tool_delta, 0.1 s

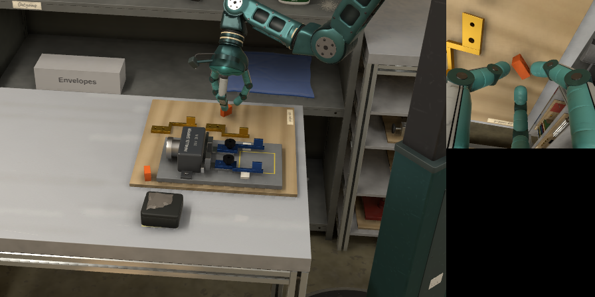R 46 974 1657, 0 100 0, 28 0 96, 31, tips 0 -24 153, 20 12 152, -21 12 152. Base. Camera 1925, 2 56 83, 100 -3 0

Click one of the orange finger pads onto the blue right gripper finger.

R498498505500500500501i500500500m500500499 B500500500
